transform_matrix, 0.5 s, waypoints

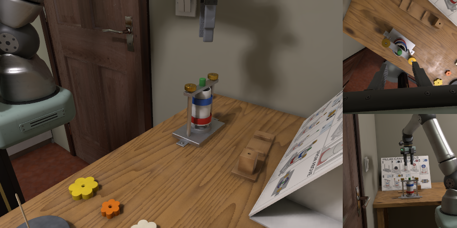R 258 -469 258, -1 0 -100, -76 -65 0, 50. Camera -245 -762 349, 70 55 -46, 61 -79 0
matrix: 0.650 -0.760 -0.006 0.258 -0.760 -0.650 0.003 -0.469 -0.006 0.003 -1.000 0.258; gripper: 0.050

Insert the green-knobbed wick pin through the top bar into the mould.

done
